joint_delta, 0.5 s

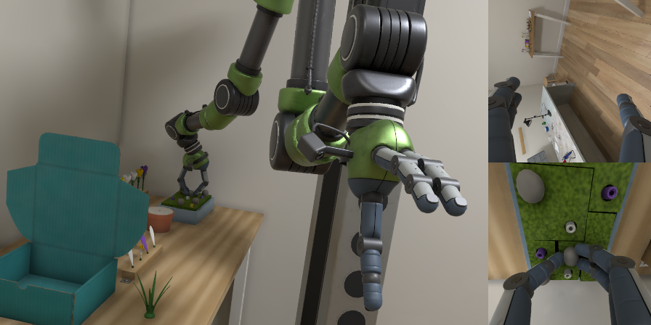R joints 61 15 58 -33 -93 -45, 238 -633 71, 2 -14 -99, 99 -16 5, 14, tips 0 -15 146, 12 16 147, -12 16 146. L joints 90 0 124 1 -109 1, 82 710 389, 1 83 -56, 2 -56 -83, 126, tips 0 75 145, 12 -74 147, -12 -74 147. Torso joints 842. Base. Camera 279 1119 534, -12 -97 -19, -99 10 12

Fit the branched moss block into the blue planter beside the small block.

R480475588498442465506t500496500i500504500m500504500 L500500499500500500500
